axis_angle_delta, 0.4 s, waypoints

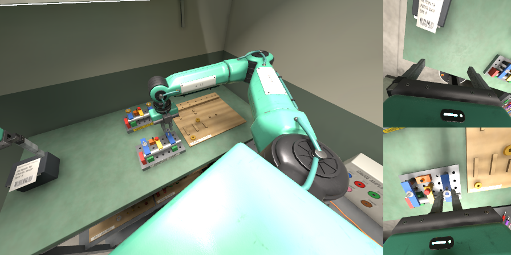R 491 -217 985, 0 0 -100, -19 -98 0, 21. L 566 238 1093, 0 0 -100, 0 -100 0, 110. Base. Head -40 48. Camera 116 -50 1439, 51 -43 -75, -64 -77 0

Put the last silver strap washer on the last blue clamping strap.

right position: 0.0 0.1 -1.9; rotation: -0.50 -0.41 -0.76 0.6; gripper: 0.0
left position: 0.0 0.0 0.0
base: 0.0 0.0 0.0
